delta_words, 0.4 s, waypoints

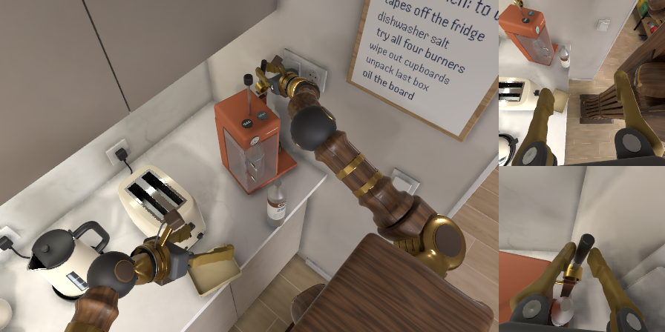R 20 812 934, -54 27 80, 83 -1 56, 21. L -111 698 306, 56 64 53, 81 -29 -51, 100. Camera 2101, -3 82 57, 100 4 0

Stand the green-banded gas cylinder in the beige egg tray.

R up 1 away 2 tipaway 0 open 24 L away 1 tipaway 0
